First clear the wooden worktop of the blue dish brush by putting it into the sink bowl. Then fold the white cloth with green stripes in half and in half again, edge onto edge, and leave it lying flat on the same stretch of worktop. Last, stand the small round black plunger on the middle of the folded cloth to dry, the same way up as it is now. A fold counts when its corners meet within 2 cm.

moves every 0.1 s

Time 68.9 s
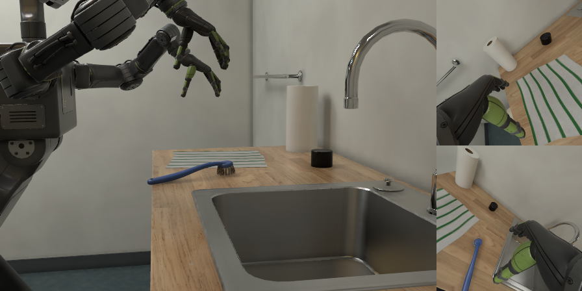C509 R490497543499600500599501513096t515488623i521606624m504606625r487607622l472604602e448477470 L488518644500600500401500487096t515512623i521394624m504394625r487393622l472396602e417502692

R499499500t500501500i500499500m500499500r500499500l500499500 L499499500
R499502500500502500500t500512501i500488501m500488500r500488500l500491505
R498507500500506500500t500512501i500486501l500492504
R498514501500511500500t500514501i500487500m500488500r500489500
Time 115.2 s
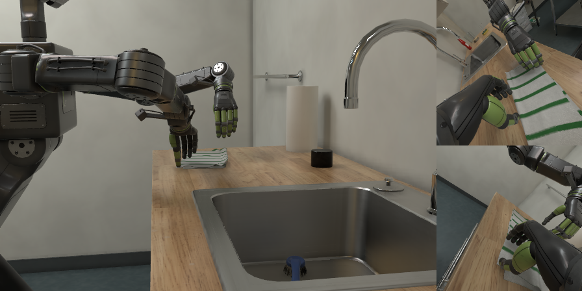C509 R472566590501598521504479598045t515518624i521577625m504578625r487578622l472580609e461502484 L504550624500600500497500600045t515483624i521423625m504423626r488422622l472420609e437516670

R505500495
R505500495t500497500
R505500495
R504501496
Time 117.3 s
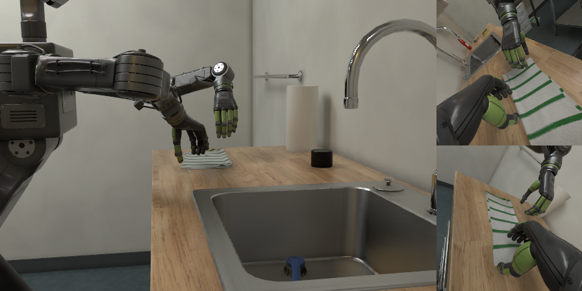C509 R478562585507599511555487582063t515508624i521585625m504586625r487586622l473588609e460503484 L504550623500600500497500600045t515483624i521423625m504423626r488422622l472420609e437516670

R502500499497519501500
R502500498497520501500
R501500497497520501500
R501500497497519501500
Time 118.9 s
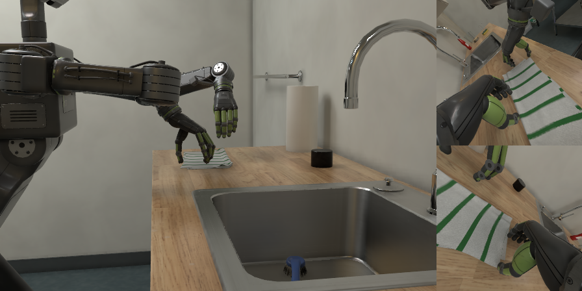C509 R483564579500599487599498487063t515508624i521585625m504586625r487586622l473588609e467507513 L504550624500600500497500600045t515483624i521423625m504423626r488422622l472420609e437516670

R501499498499508500500e501491509
R500500498499504500500
R499499498
hold
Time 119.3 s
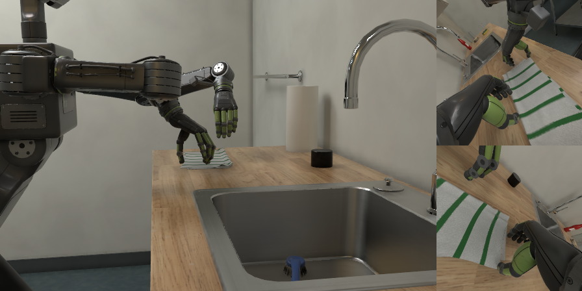C509 R483564579499599485597497477063t515508624i521585625m504586625r487586622l473588609e467505516 L504550624500600500497500600045t515483624i521423625m504423626r488422622l472420609e437516670

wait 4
R500499498
hold
hold
hold
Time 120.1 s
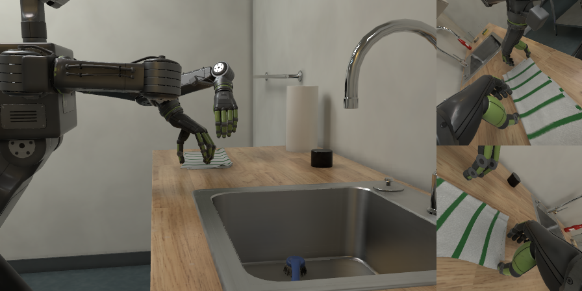C509 R484564579499599485597497477063t515508624i521585625m504586625r487586622l473588609e467505515 L504550624500600500497500600045t515483624i521423625m504423626r488422622l472420609e437516670

R498500499501502500500t500513500i500487500m500488500r500488500l500489500e500497502
R496500499501504500500e500496505
R495500499500507500500t500501500i500498500m500497500r500495500l500495499e500496508
R494501498500508500500t501511499i500496500m500499500r500497500l500497499e500495509
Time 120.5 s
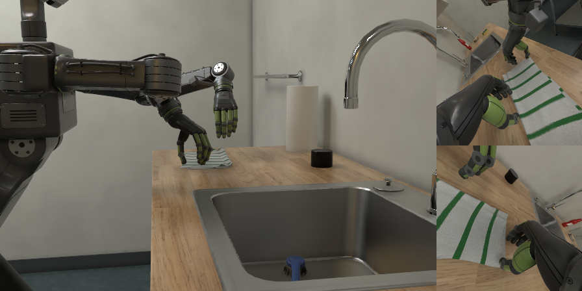C509 R482564578498599486595498469045t515517624i521576625m504577625r487576622l473578609e467503517 L504549624500600500497500600045t515483624i521423625m504423626r488422622l472420609e437516670

R493501498500508499500t500502500i500498500m500497500e500494509
R493502497500508499500t500503500e500496507
R494501498500507500500t500510498i500493499m500496499e500496506
R496500498500504500500t500499500i500499500m500501500e500495504
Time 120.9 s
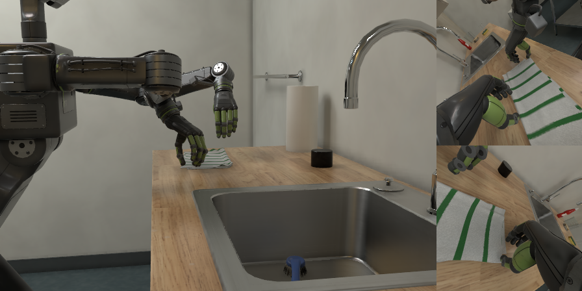C509 R480565578497599486591497460030t515527623i521570625m504572624r487573622l473576609e467501520 L504550624500600500497500600045t515483624i521423625m504423626r488422622l472420609e437516670

R498499499500502500500t500497501m500500501
R499499499i500503501m500500501
Ri500502500
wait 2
R499502498
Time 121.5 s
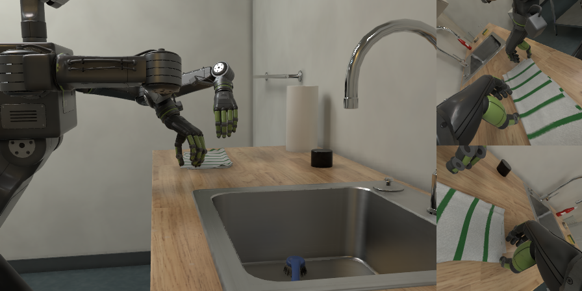C509 R480565578497599486591497459037t515521625i521573625m504573625r487573622l473576609e467500521 L504550624500600500497500600045t515483624i521423625m504423626r488422622l472420609e437516670

R499504498
R499506499
R499506499
R499506499
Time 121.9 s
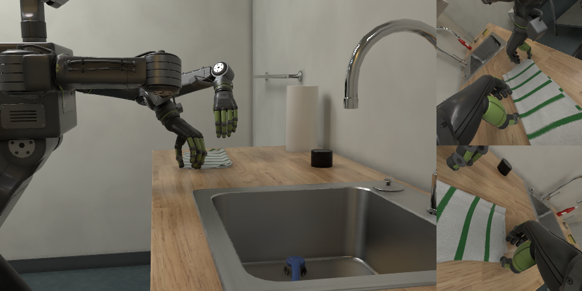C509 R480567578497599486591497459037t514521624i521573625m504573625r487573622l473576609e467502521 L504550624500600500497500600045t515483624i521423625m504423626r488422622l472420609e437516670

R499505498
R499503498
hold
Rt502499500
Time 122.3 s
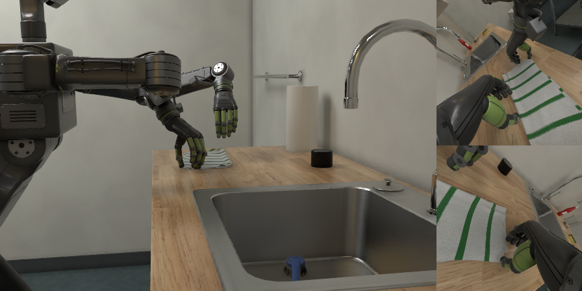C509 R480567578497599487591497459037t514521624i521573625m504573625r487573622l473576609e467502521 L504550624500600500497500600045t515483624i521423625m504423626r488422622l472420609e438516670

hold
Rt503499500
Rt503499501
R499502498
R499502498500499500500
R499502498501499502500
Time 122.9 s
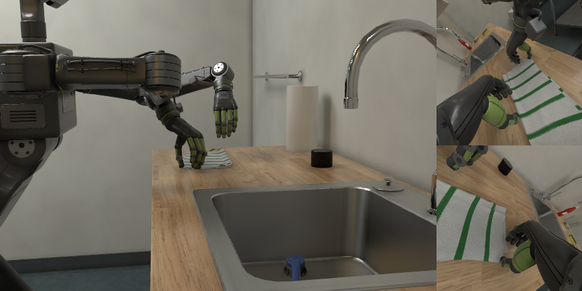C509 R480567578496599487591498459037t515521624i521573625m504573625r487573622l473576609e467502520 L504550624500600500497500600045t515483624i521423625m504423626r488422622l472420609e438516670

hold
hold
hold
Rt501505500i500496500m500495500r500495500l500494500
Rt500505500
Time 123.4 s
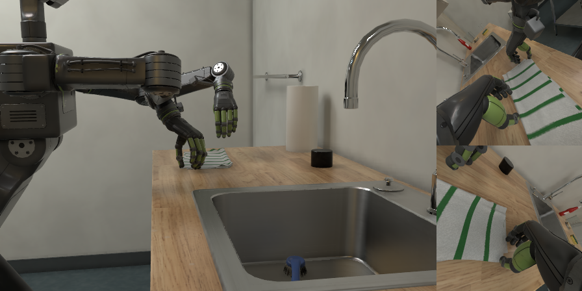C509 R480567578495599487591499460034t515522625i521571625m504570626r487571622l473572609e467502519 L504550624500600500497500600045t515483624i521423625m504423626r488422622l472420609e437516670

Rt500506500i500496500m500494500r500495500l500495500
Rt500505500i500496500r500496500l500497500
hold
Rt502516496i500493499m500496499r500495500l500495500
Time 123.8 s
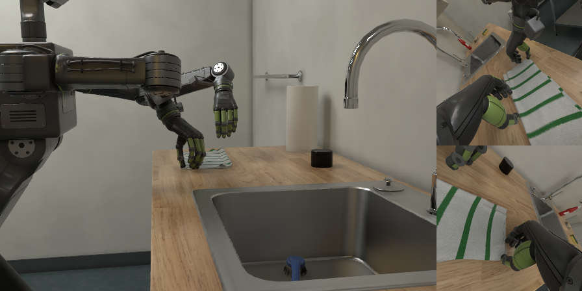C509 R480567578495599487591499459025t514527625i521567625m504566625r487566622l473568609e467502519 L504550624500600500497500600045t515483624i521423625m504423626r488422622l472420609e437516670

Rt503529490i500486496m500491497r500495500l500495500
Rt503526490i500487496r500495500l500495500
Rt501509497i500494499r500496500l500496500
Rt500498501i500498500m500500501r500497500l500497500
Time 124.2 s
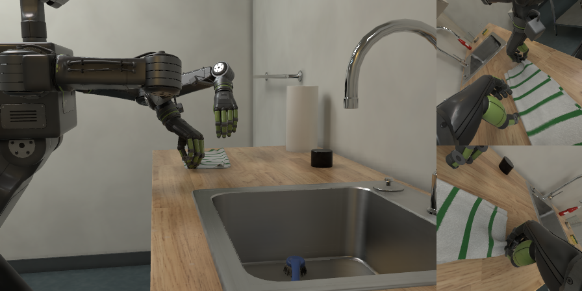C509 R480567578495599487591499459000t516546619i521559623m504557623r487560622l472562609e467502520 L504550624500600500497500600045t515483624i521423625m504423626r488422622l472420609e437516670

R499501499t500495502i500500501r500497500l500497500
R499502499t500494503
Rt500494503i500501501m500500501r500498500l500498500
Rt500495502i500502501
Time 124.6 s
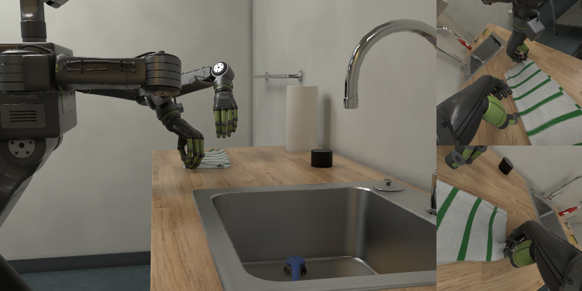C509 R480567578496599487591499459004t516539622i521558624m504558625r487557622l472558609e467502520 L504550624500600500497500600045t515483624i521423625m504423626r488422622l472420609e437516670

Rr500498500l500498500
Rt500496501
Ri500503501
R499499499500500500500t500496501
R499498499
R499496499t500497501
R498494499e501493501
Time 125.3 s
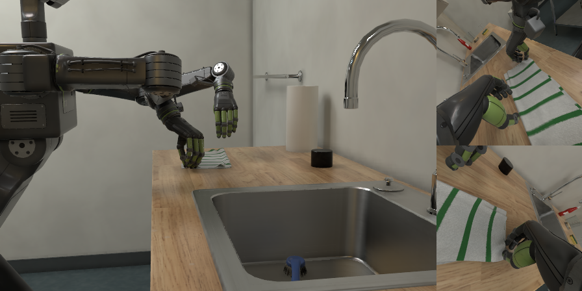C509 R480567578495599487591499459010t515535623i521561625m504558625r487555622l472557609e467502520 L504550624500600500497500600045t515483624i521423625m504423626r488422622l472420609e437516670

R498494499e500490500
R499496499
hold
Rt500499500
hold
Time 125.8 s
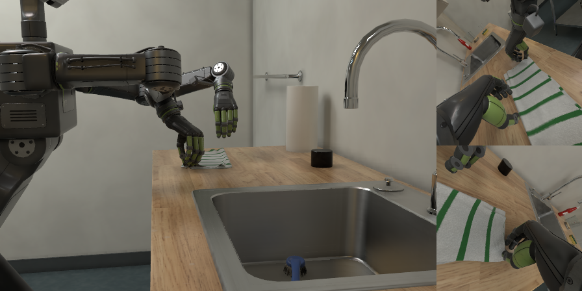C509 R480565578496599487591499459011t515534624i521561625m504558625r487555622l472557609e467499520 L504550624500600500497500600045t515483624i521423625m504423626r488422622l472420609e437516670

R499497499500499500500t500498501i500502501m500502501r500502500l500502501
R499494498500496500500t500492501i500508501m500509501r500510501l499510501
R499491497501492500500t500486500i500513500m500516500r500515500l499515501
R499488496501489501500t500485500i500513500m500515500r500518500l500518500
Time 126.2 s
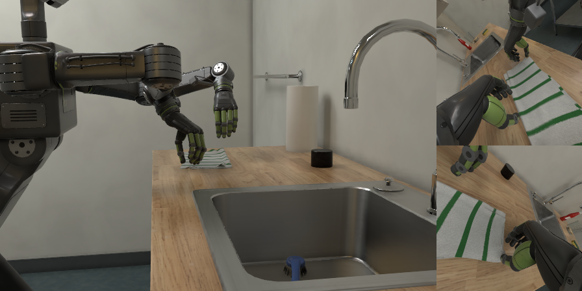C509 R480563577496599487594499467033t515524624i521571625m504570625r487567622l471570610e467497518 L504550624500600500497500600045t515483624i521423625m504423626r488422622l472420609e437516670

R498485496501487501500m500510500r500513499l501513499
R497484498501486501500
R497485500501486501500
R497485502501486500500r500501500
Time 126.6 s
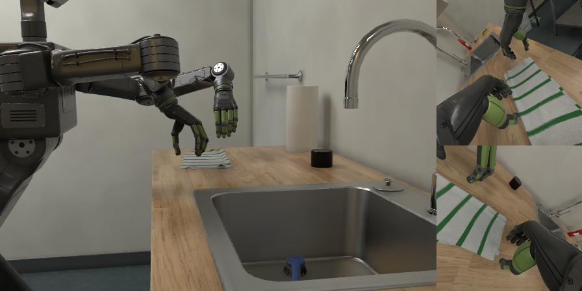C509 R479557577497599488599501487046t515516624i521577626m504577626r487577621l472579609e467493512 L504550624500600500497500600045t515483624i521423625m504423626r488422622l472420609e437516670

R497487501501488500500
R498490500501491500500
R498493500501495500500
hold
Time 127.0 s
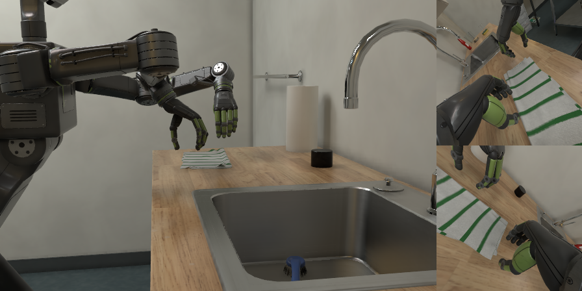C509 R479553577499599489600501498046t515516624i521577626m504577626r487578621l472580609e466491508 L504550624500600500497500600045t515483624i521423625m504423626r488422622l472420609e437516670

hold
hold
R499500500500496500500 L499499496501500500500
R498500501501492500500e499497493 L500499492502500500500
R497500501502487499500 L502499487504500500500
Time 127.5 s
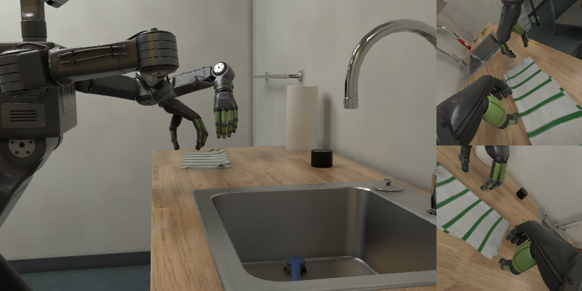C509 R478553578499599489600501504046t515516624i521577626m504577626r487578621l472580609e466490507 L504550622500600501497499600045t515483624i521423625m504423626r488422622l472420609e438516669

R497499501503483499500 L502500484505500500500
R497500501503481499500 L502500482505500500500
R497500502504481499500 L502500483505500500500
R497500503504481498500 L502500483505500500500
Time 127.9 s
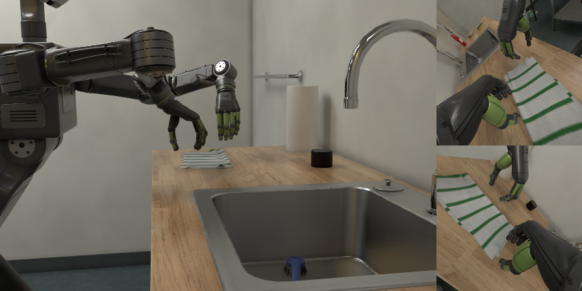C509 R478554579503600494595499531046t515516624i521577626m504577626r487578621l472580609e465491499 L505550616499600508497492600045t515483624i521423625m504423626r488422622l472420609e441514664

R497500503503481498500 L502500484505500500500
R497501502503482499500e495502482 L502500484505500500500
R497500502504482499500 L502500484505500500500
R497500503504482499500 L502500484505500499500
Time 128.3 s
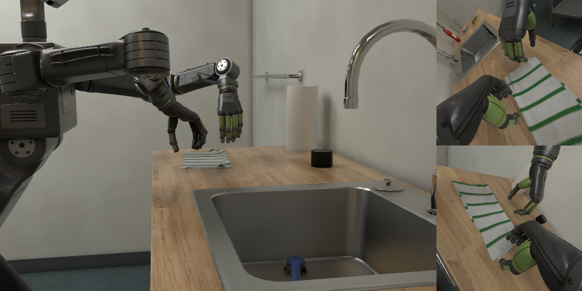C509 R477554581506600500583495555046t515516624i521577626m504577626r487578621l472580609e463492491 L507551609499599516497484599045t515483624i521423625m504423626r488422622l472420609e445513659

R497500503503481499500 L502500484505500499500
R498500503503481499500 L502500484505500500500
R498500502504482499500 L502500484505500500500
R498500502504482498500e494499487 L502500484504500500500
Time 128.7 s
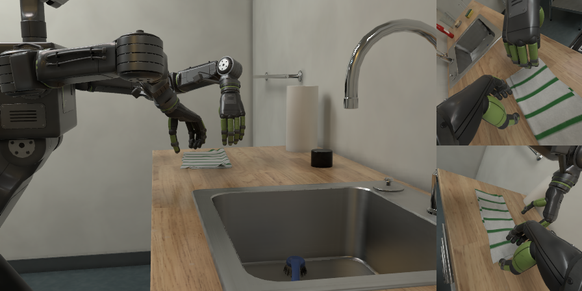C509 R476555582506600506564491576046t515516624i521577626m504577626r487578621l472580609e460494484 L508551603499597523497477597045t515483624i521423625m504423626r488422622l472420609e448511652

R497500503503481498500 L502500484504500500500
R497500504503481499500 L502501484504500500500
R497500504503482499500 L502502485504500500500
R498501503503482499500 L502505487
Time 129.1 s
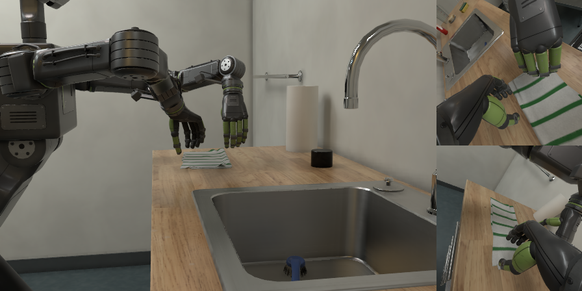C509 R475555584505599513541486590046t515516624i521577626m504577626r487578621l472580609e459492481 L510552596499596529497471596045t515483624i521423625m504423626r488422622l472420609e451509644

R498501503503481499500 L501507488e503497488
R498501503503481498500 L500509489e502502489
R498501504503482498500 L500510491e502503490
R497506506503486499500 L499512493e501506492
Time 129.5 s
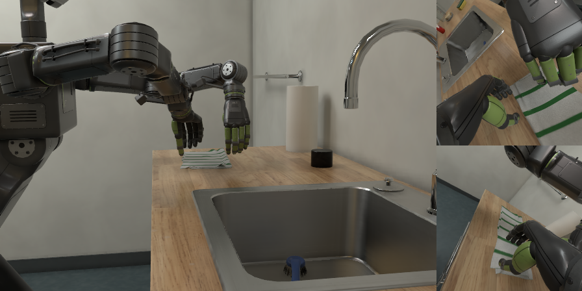C509 R475556585502598518514482597046t515516624i521577626m504577626r487578621l472580609e459490482 L511556591499596529497471596045t515483624i521423625m504423626r488422622l472420609e451510640

R496510508502490499500 L500510495
R496514507501494499500 L499509497
R496514504 L499505498
R497509502 L499502499
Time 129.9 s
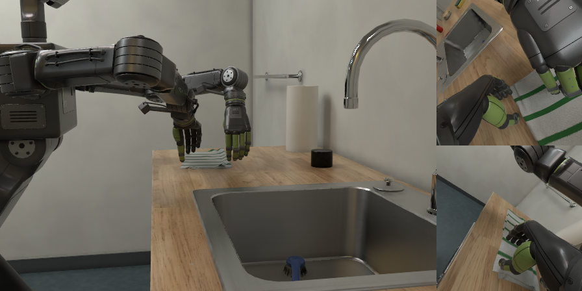C509 R474562588501598521505479598046t515516624i521577626m504577626r487578621l472580609e460496483 L511560589499596529497471596045t515483624i521423625m504423626r488422622l472420609e451512638

hold
hold
hold
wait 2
R498499502 L498499503
